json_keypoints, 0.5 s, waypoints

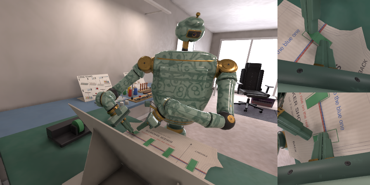R 387 -230 36, -17 62 -77, 81 -36 -47, 0. L 354 -191 36, 1 -71 -70, -100 -1 0, 0. Base. Camera 991 -26 404, -93 -26 -25, -28 96 5
{"right": {"points": [407.2, -304.2, 128.1, 379.2, -226.5, 40.5, 395.3, -233.8, 31.2]}, "left": {"points": [352.1, -105.7, 119.8, 343.6, -191.4, 35.7, 363.6, -191.1, 35.7]}, "base": [0.0, 0.0, 0.000]}

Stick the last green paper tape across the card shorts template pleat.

{"right": {"points": [409.3, -305.0, 118.3, 381.6, -227.4, 30.4, 397.8, -234.8, 21.1]}, "left": {"points": [352.8, -126.3, 99.2, 344.4, -212.1, 15.1, 364.8, -211.8, 15.2]}, "base": [0.0, -0.1, 0.000]}
